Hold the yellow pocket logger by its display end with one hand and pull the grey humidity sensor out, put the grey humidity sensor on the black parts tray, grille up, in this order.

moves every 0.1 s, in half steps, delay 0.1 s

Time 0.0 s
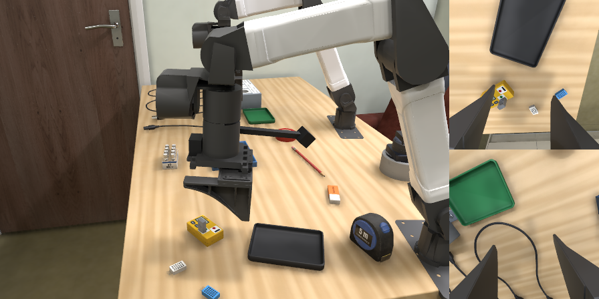C526 R513585528504600499497500400075 L509586380503600500498500400075

hold
L496502501500506500500
L490504504497514500500
L480506507496528498500
L468510518493546498495
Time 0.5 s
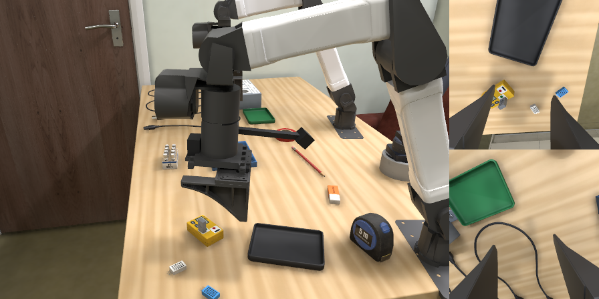C526 R513585528504600499497500400075 L507587380503600499489499401075

L457516527492560497500
L453520534492570497500
L451524538492574497500
L450524540490574495496
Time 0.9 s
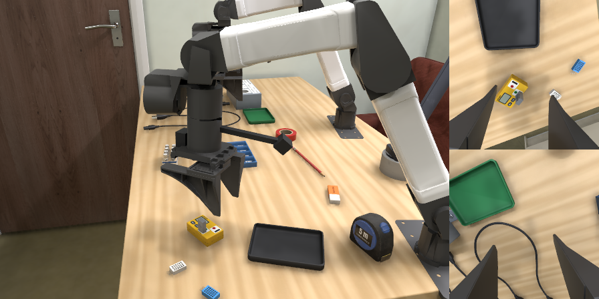C526 R513585528504600499497500400075 L499590386503600492448495415070

L451524544490570495500
L453522547490564495500
L464520540492552497500
L473516530495538497500
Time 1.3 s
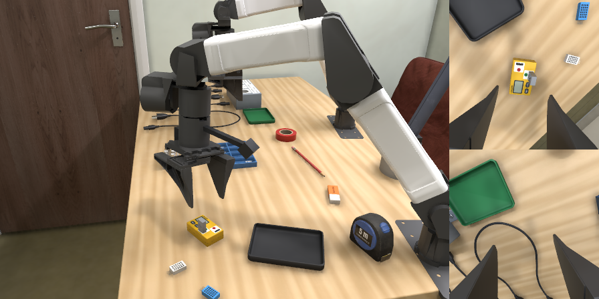C526 R513585528504600499497500400075 L490594394501599486418493443066

L485510516496524498500
L491506508
hold
hold
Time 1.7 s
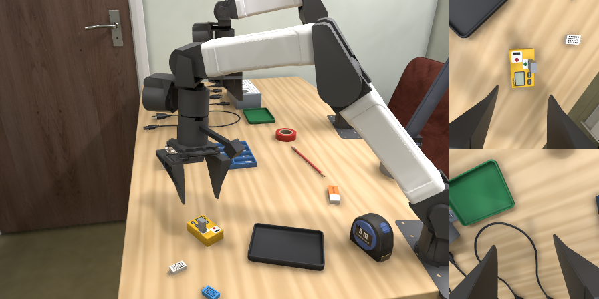C526 R513585528504600499497500400075 L489595396500599484413492452066

L499506501
L500514500499504496500
L499526499499506493500
L500542500499508490500
L501554499499508487500
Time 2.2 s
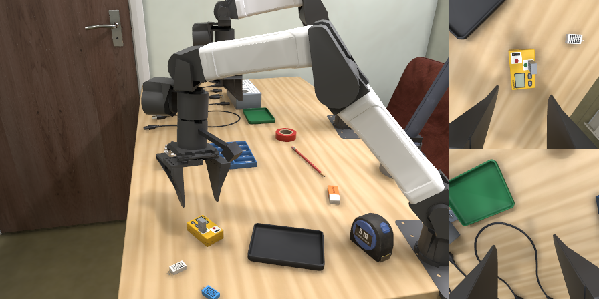C526 R513585528504600499497500400075 L488598395503599484411495454066

L503556495498506486500
L503550492498502489495
L503540492499500493500
L502532493
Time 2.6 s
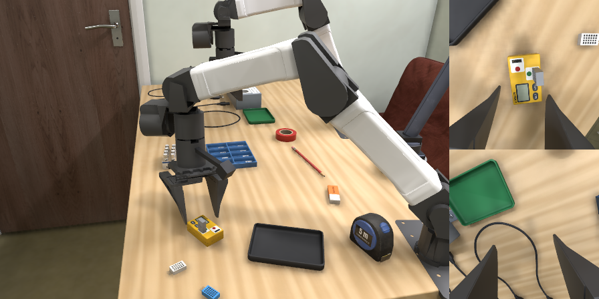C526 R513585528504600499497500400075 L489606395509598482410500456061

L499522496
L500516497
hold
hold
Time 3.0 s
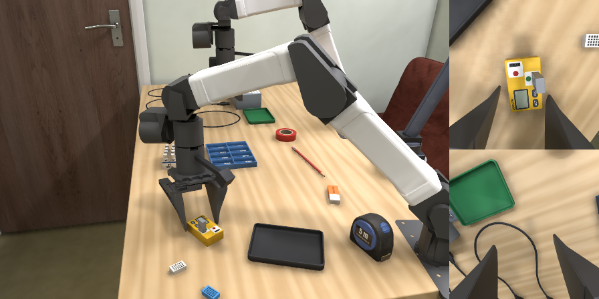C526 R513585528504600499497500400075 L489609394509598482410500456061

hold
L501508499500500497460
L500508497500500497460
L499506496501500499460
L500506500501500499490
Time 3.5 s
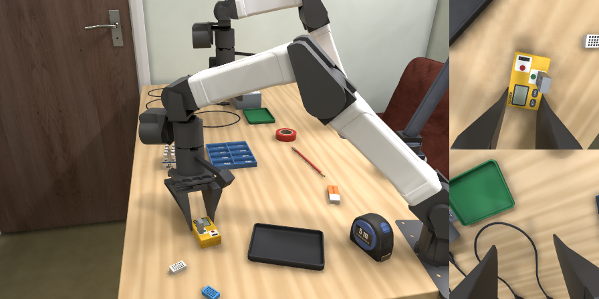C526 R513585528504600499497500400075 L489609394510598482410501456039

R499500496503496503500 L499496501503500500490
R494502487505486509500 L494476500503500503490
R489506472510472518495 L495454507507496507500
R481508452515456526500 L501436516516488509500
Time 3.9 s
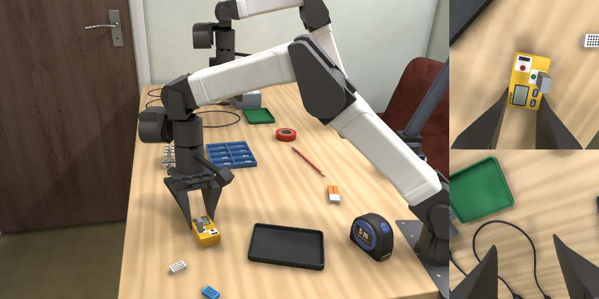C526 R512586527501600502503502400073 L489607394510598483410501456039

R478506436518446535497 L507426534528476510500
R479504428520440541500 L512424556542464508500
R483502421523440544496 L516428572552454504500
R489496413522440545500 L517432579557450498500
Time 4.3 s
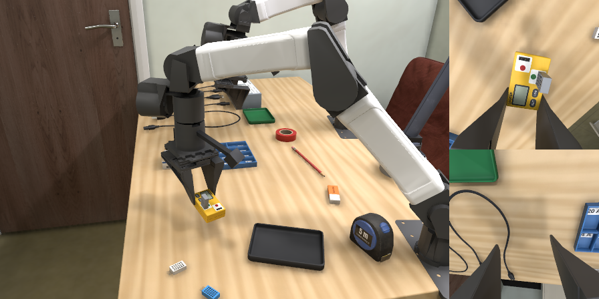C526 R508588515475596509535518408063 L490596402506600505419508442039

R498490411520440546496 L515440580557450489500
R508484410519442548500 L510448580558452481500
R519480408517444552497 L505454578558454472500
R529474407515444553500 L498454576558458469500
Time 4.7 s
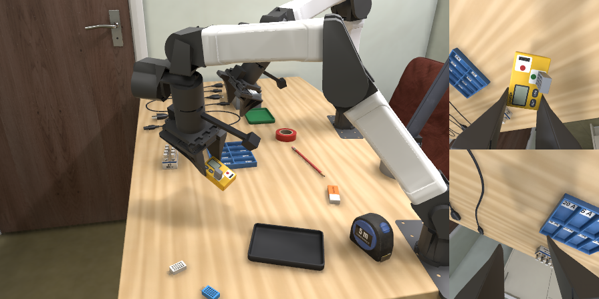C526 R508586497444582504558543431056 L493587418507590543444540428039

R545470409512446556496 L492460572559462464500
R556464413511450557500 L486466566558468459500
R556464415510456556494 L481464560559472455500
R542462417511464554500 L479454551561472454500
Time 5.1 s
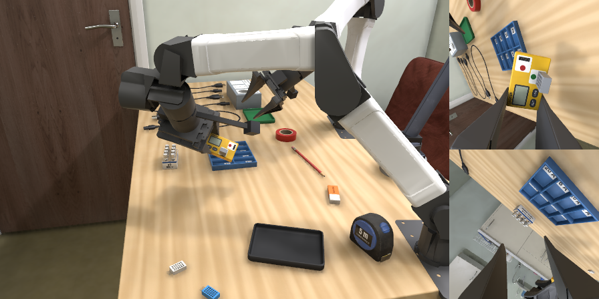C526 R516580479419557485557569455046 L492580431514565575475576439039

R515458414513476550494 L479442537559476458500
R489446403514488549500 L482436524556480464500
R476448392514498546493 L487452512544486469500
R480460384516504545500 L490472504530492476500
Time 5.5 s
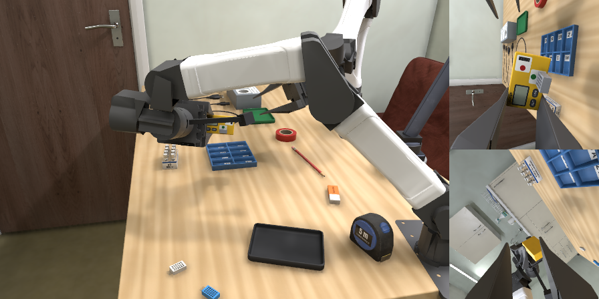C526 R517570459406526476533589469033 L489568438513526596506596473039

R497480385516508542494 L494484500516496485500
R513502392515512538500
R513516413511514528500
R496522439508512517500
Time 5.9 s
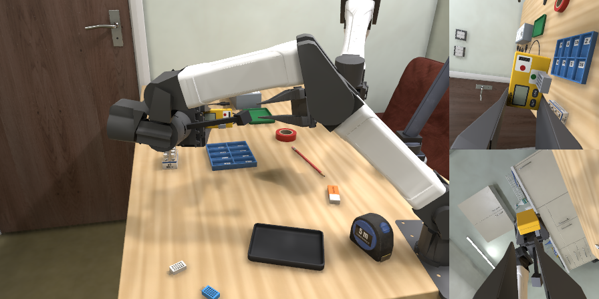C526 R518568439401504484508597476027 L488567438513520597512597478039

R481516466505508509500
R479510479505502503500
R481506488
hold
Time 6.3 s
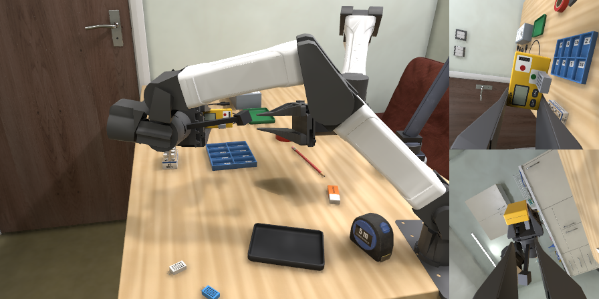C526 R515570434401501487503598478027 L488567438513520597512597478039

R493504498
hold
hold
R488504495503498500500
R475504490504498499500
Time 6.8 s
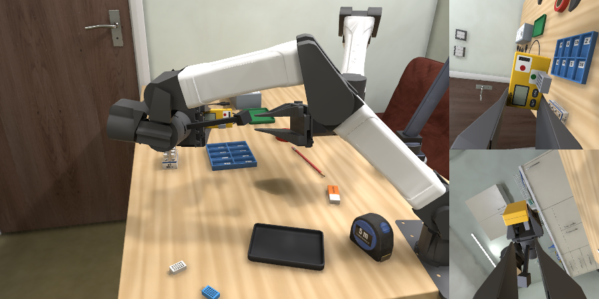C526 R513570434401500487503598479027 L488567438513520597512597478039

R460504485507498499500
R448502484509496498500
R440504487507496499500
R440504489
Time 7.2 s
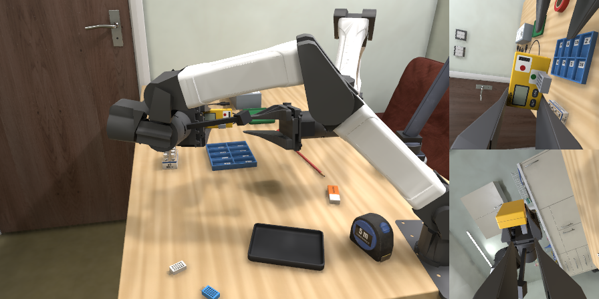C526 R505571431401502485504598483027 L488567438513520597512597478039

R448506493504498499500
R459506496
R472504498
R480504496
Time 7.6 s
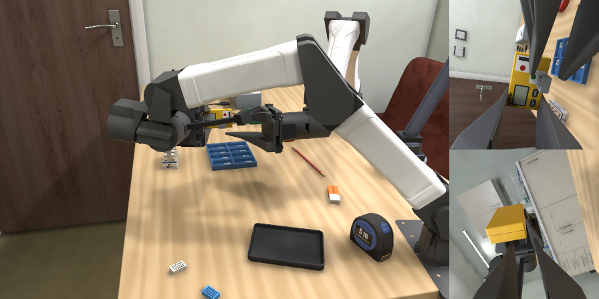C526 R497571430401502484505599484027 L488567438513520597512597478039

hold
R493504498
hold
hold
R497504500500500500473
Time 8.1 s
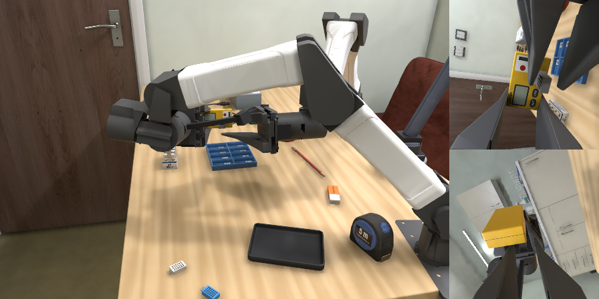C526 R496571430401502484505599484027 L488567438513520597512597478039

hold
hold
hold
R497504497
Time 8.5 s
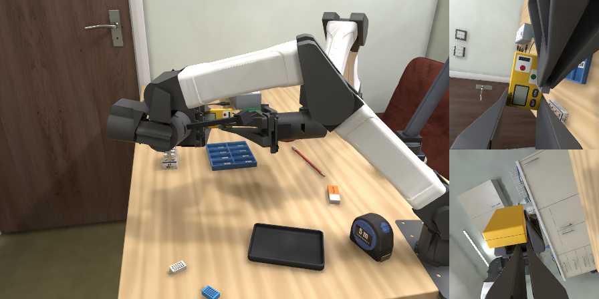C526 R496571430401502484504598483007 L488567438513520597512597478039

R499502490501496499500 L501492501504500499500
R498498486500492500500 L503494506
R500496479499490501500 L501494504503500500500
R502492469497486503500 L501494507
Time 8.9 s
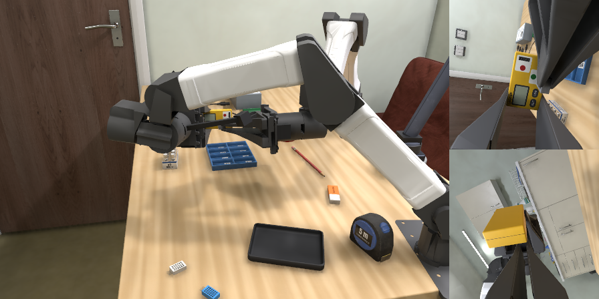C526 R496571429401502483505599484007 L489568439513520597512597479039

R505488463494482503500 L504494510503502503500
R505486458494480503500 L504494513
R507484454494478503500 L505494514503504503500
R510482451493476504500
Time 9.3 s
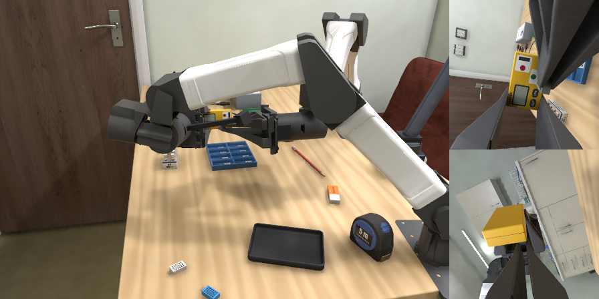C526 R496571429402502483505599484007 L489568439513520597512597479039

R512482447493474504500 L506496516
R513482446493474504500 L508498517504506502500
R514484447 L508498517
hold
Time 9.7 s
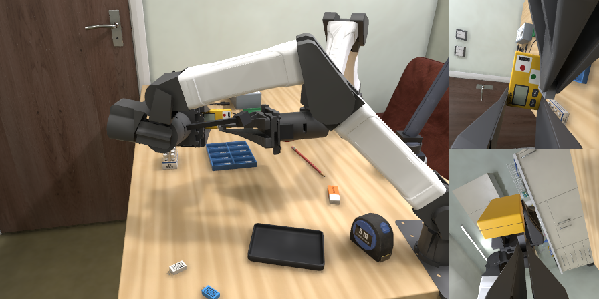C526 R498570424403501475505598483007 L489568440515519597511597479039

hold
L501496504503500500500
hold
R499490490
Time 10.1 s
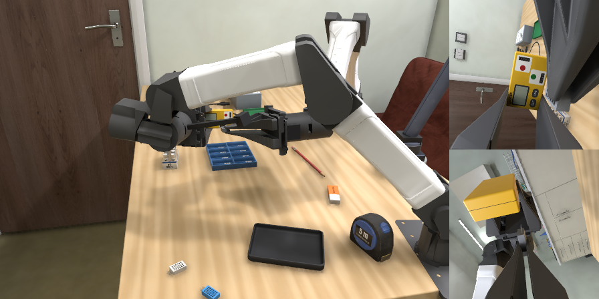C526 R498570423404501473506598482007 L489568441515519597510597479039

R500490492 L501490501
R510494499499498501500 L494492500
R519498507503498500500 L490494501501500501500
R535502506511492498500 L488502495497500508500
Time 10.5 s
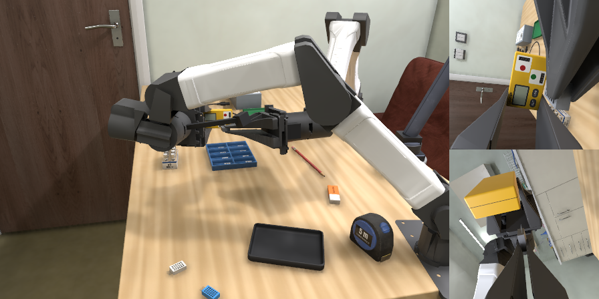C526 R500570423404501472506598483007 L488568440515519597510597479039

R544500501521484497500 L489512488488502516500
R546498494533474495500 L491520478476504530500
R543502491542464492500 L496520471465506542500
R542512492549456489500 L498522462456508553500
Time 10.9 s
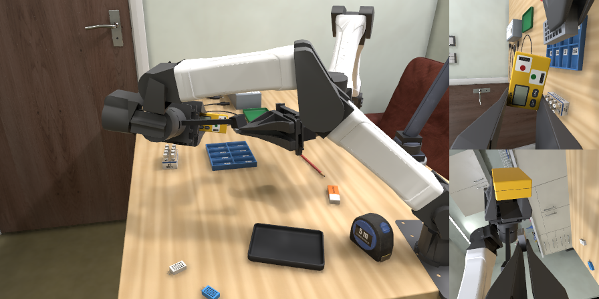C526 R507570422409510459510599503007 L487573437513536592495593464039

R544522493553452487500 L497522452451510560500
R544528477547450487500 L495526440449512554500
R533530459541452485500 L493524432449514548500
R522542432534452481500 L490512423446516548500
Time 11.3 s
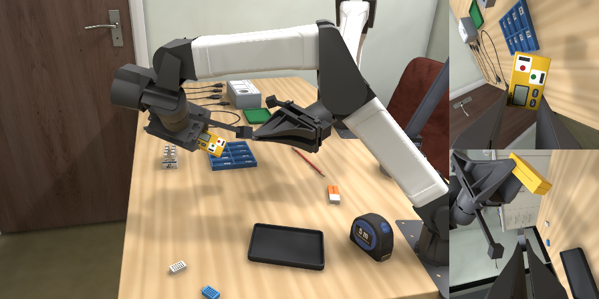C526 R515575418428533439511592537007 L485578427500567574461568439039

R515550409531452478500 L495498419445518546500
R513552395527450473500 L494484409444518545500
R516554395524450470500 L495478410442518541500
R525556402522446467500 L495472408443516535500
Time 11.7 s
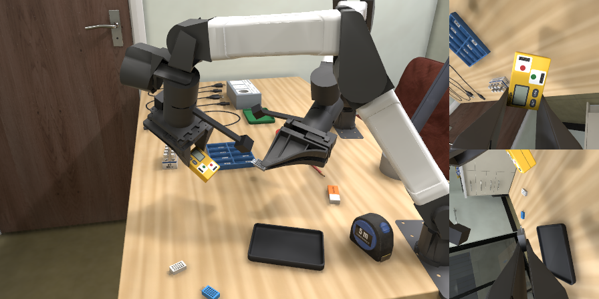C526 R518583402453552429510583555007 L483577413486585550440533427039

R534560408521444463500 L497466409444516531500
R541560426518446460500 L501466426456514523500
R541556444514452461500 L507472451469510514500
R537556467509464468500 L511482477484504506500
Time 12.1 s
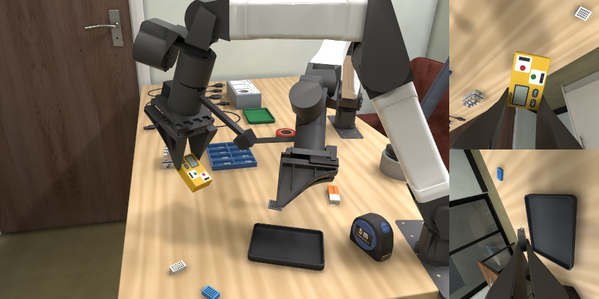C526 R525593386493568427507574567007 L481573397472593522431496428039

R527554482504478478500
R516550494502488487500
R507540499
R501524501
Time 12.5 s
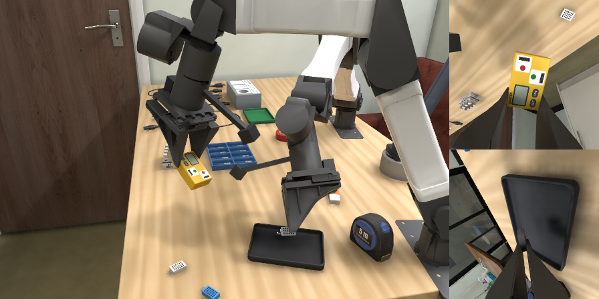C526 R530603382513569429506571570007 L483574395472594518430493429039

hold
R499510501501500499500
hold
R497508503
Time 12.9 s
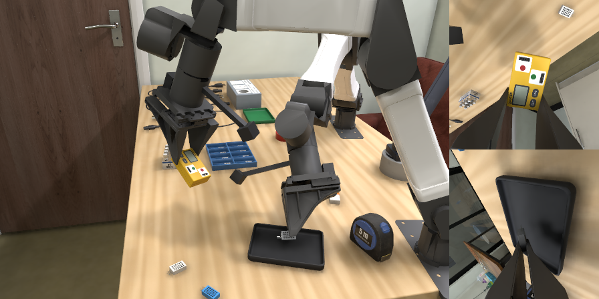C526 R530604382513569429506571570007 L483574395472594518430493429039

R499508501
R501516501501500501500
R498524504
R500534506504502502500
R500532503
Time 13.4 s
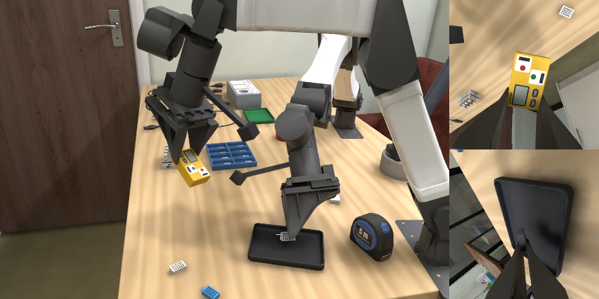C526 R530605382512569429506571570007 L482574395472594518430493429039

R499524501
R500518500
hold
hold
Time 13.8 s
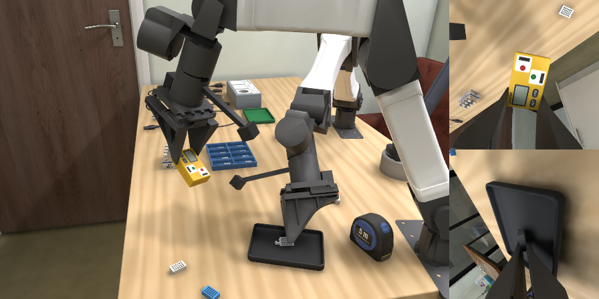C526 R530608382511570429506571570007 L482573395472594518430493429039

hold
R504518504503500500510
R504518504503500500509
hold
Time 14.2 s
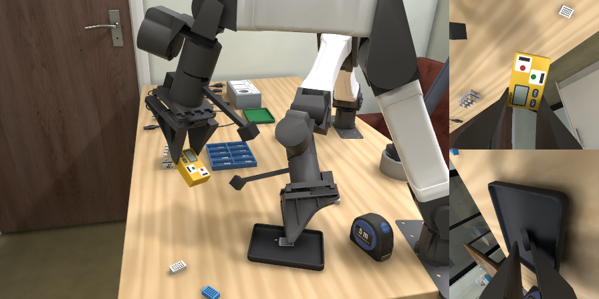C526 R530607382511569428505572569016 L482573395472594518430493429039

hold
R504514510
R502502511503500497500
R506494513
R506486519
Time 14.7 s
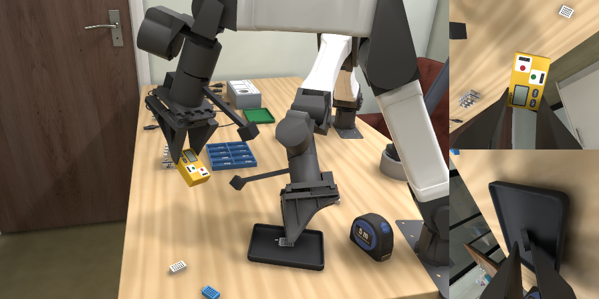C526 R529607382510569428505572569016 L482573395472594518430493429039

R502474523
R496458528
R489446539500502497503
R481442554502504493500
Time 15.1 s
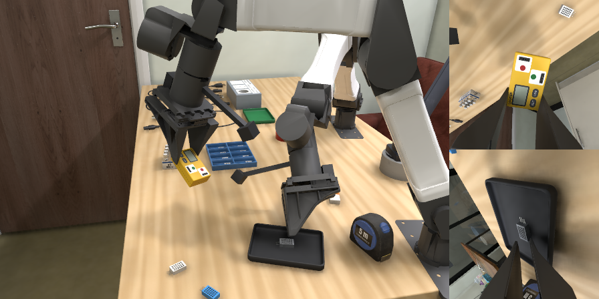C526 R530603387512570430506570571018 L482573395472594518430493429039

R476448575503506489505 L499492501497502503500
R475458595507508483500 L499508501493504498500
R477468609510510478505 L504532502488508489500
R484472614510512478500 L513564502477512477500
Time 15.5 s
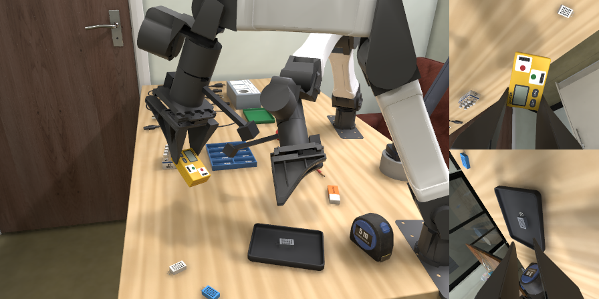C526 R524594401514571431515567573029 L482574395473595516429492430039

R493472616508514476505 L526592499468516467500
R502472619507514475500 L536610495461522460500
R507470619504516472505 L539610495461522460500
R514470621503518470500 L533600498468520464500
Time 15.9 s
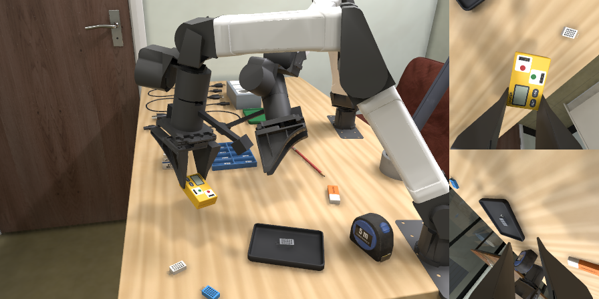C526 R523590423519573434532559574039 L487592395495600498420495440039

R524470620503518470505 L524584497478512472500
R533470618502518469500 L520572495487506479500
R541472609500518470505 L514556495494502487500
R544474597497520470500 L507536496
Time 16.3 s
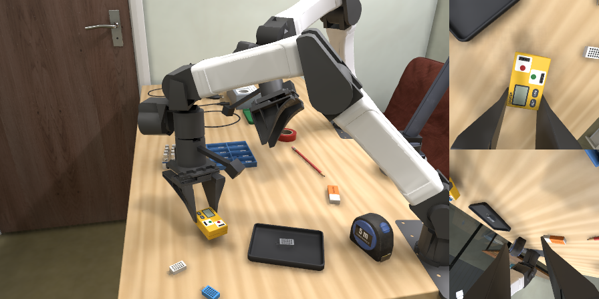C526 R526585446525570433551549570049 L492607394511598485416502445039

R544478579497518476500 L503520500
R536482559497514481500
R525488537498508489500
R513494521
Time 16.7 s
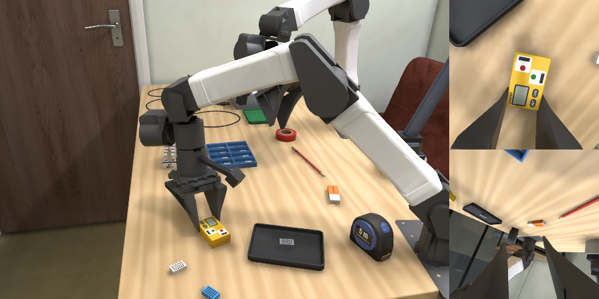C526 R533581460528565429565542564049 L492609394512598485416502445039

hold
hold
hold
L500514500499500499523
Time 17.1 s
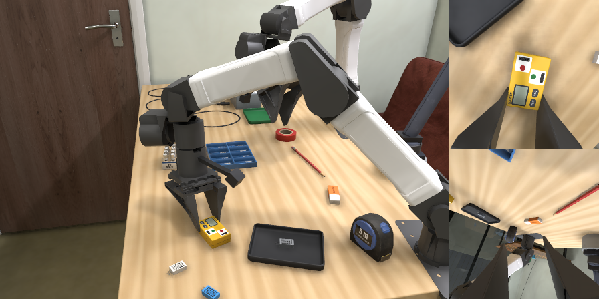C526 R534581461528565429566541563049 L492609394513598485416502445039

hold
hold
hold
L499498501
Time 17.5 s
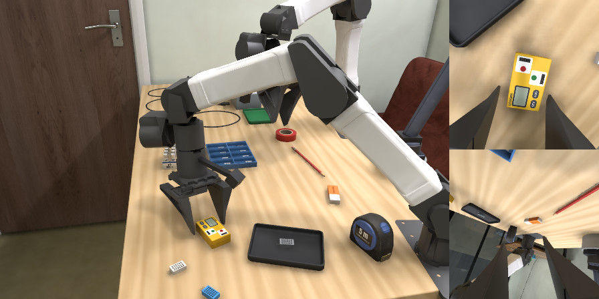C526 R534581461528565429566541563049 L492609394513598484416503445062

L496476504501502504500
L494452505502502511500
L494428508503504516503
L497412508503506519510
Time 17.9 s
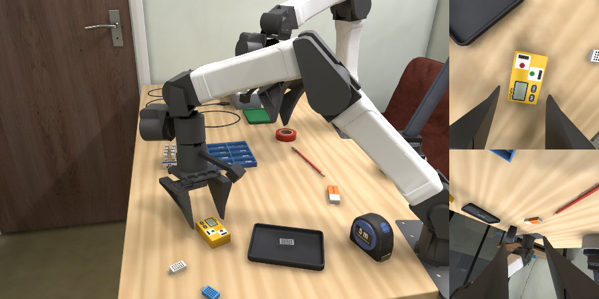C526 R534581461528565429566541563049 L492603395509599485416499446065

L501404507505506520500
L503412506505506520503
L501428501502504517500
L501452501499504511500
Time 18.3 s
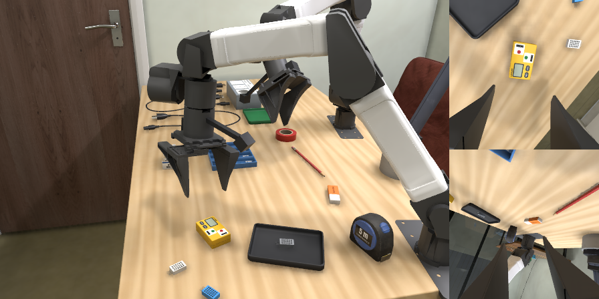C526 R534581461528565429566541563049 L492589396497599488415491448075

L503474500500502506500
hold
hold
hold
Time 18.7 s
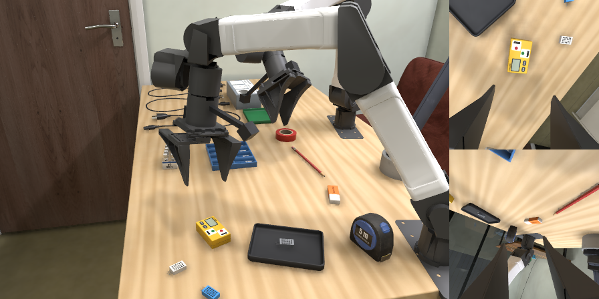C526 R534581461528565429566541563049 L491585396493599488415488449075

hold
hold
hold
hold
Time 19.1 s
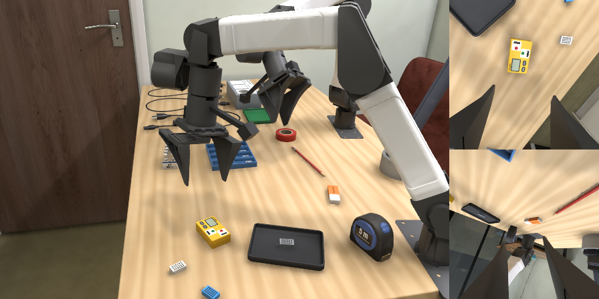C526 R534581461528565429566541563049 L491585396494599488415488449075

hold
hold
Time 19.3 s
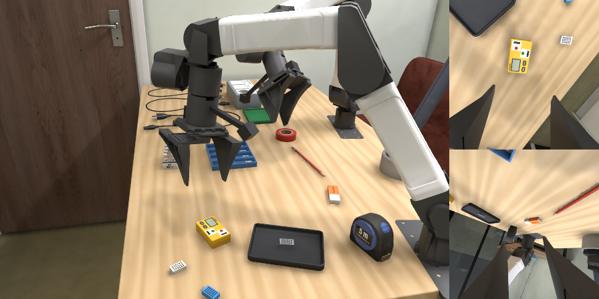C526 R534581461528565429566541563049 L491585396494599488415488449075

hold
hold
hold
hold
R503496500
done
